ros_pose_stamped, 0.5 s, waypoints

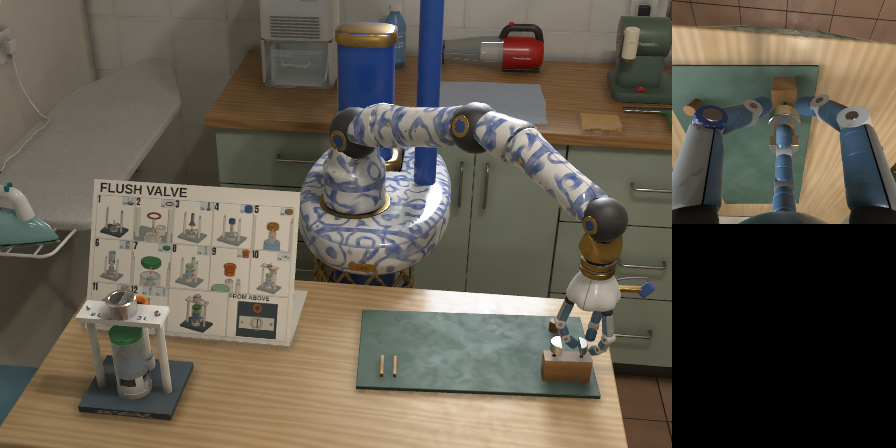R 492 473 91, 1 0 -100, 90 -44 0, 27, tips 0 -22 146, 19 11 146, -18 11 146. Base. Camera 1836 223 1102, -85 -13 -51, -14 99 -1
pose: {position: {x: 0.4922, y: 0.4731, z: 0.0914}, orientation: {x: -0.848, y: -0.530, z: -0.004, w: 0.000}}
gripper: {position: 0.0271}
thumb: {thumb_x: 0.0000, thumb_y: -0.0218, thumb_z: 0.1465}
index: {index_x: 0.0186, index_y: 0.0108, index_z: 0.1463}
middle: {middle_x: -0.0185, middle_y: 0.0109, middle_z: 0.1462}
base: {forward: 0.0000, left: 0.0000, turn_left: 0.000}

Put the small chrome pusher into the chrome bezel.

pose: {position: {x: 0.4922, y: 0.4725, z: 0.0902}, orientation: {x: -0.848, y: -0.530, z: -0.004, w: 0.000}}
gripper: {position: 0.0000}
thumb: {thumb_x: 0.0000, thumb_y: -0.0114, thumb_z: 0.1465}
index: {index_x: 0.0108, index_y: 0.0063, index_z: 0.1464}
middle: {middle_x: -0.0113, middle_y: 0.0070, middle_z: 0.1463}
base: {forward: 0.0000, left: 0.0002, turn_left: 0.000}
